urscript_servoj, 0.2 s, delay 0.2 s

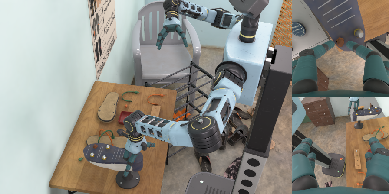R joints 48 51 -35 108 -56 88 -135, 389 -101 418, -30 80 -51, 95 24 -19, 112, tips 19 -66 131, 19 66 131, -19 66 131, -19 -66 131. L joints 27 96 -49 115 -95 67 -83, 354 432 190, 0 0 -100, -26 -96 0, 23, tips 18 20 131, 19 -20 132, -19 -91 115, -19 95 113. Torso joints 867. Base. Camera -13 1266 1341, 27 -70 -66, -93 -37 0
servoj([0.8388, 0.8854, -0.6039, 1.8852, -0.9691, 1.5332, -2.3608]) # right
rq_move(0) # right
set_thumb([0.019, -0.066, 0.131]) # right
set_index([0.019, 0.066, 0.131]) # right
set_middle([-0.019, 0.066, 0.131]) # right
set_ring([-0.019, -0.066, 0.131]) # right
servoj([0.4649, 1.6823, -0.8602, 2.0127, -1.6502, 1.1705, -1.4508]) # left
rq_move(202) # left
set_thumb([0.018, 0.020, 0.131]) # left
set_index([0.019, -0.020, 0.132]) # left
set_middle([-0.019, -0.091, 0.115]) # left
set_ring([-0.019, 0.095, 0.113]) # left
set_torso([0.867])
set_base([0.000, 0.000, 0.0000])

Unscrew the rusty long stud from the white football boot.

servoj([0.4523, 1.6227, -0.8317, 1.9199, -1.6567, 1.1993, -2.5570]) # left
set_middle([-0.019, -0.092, 0.115]) # left
set_ring([-0.019, 0.095, 0.112]) # left
set_base([0.000, 0.000, -0.0004])
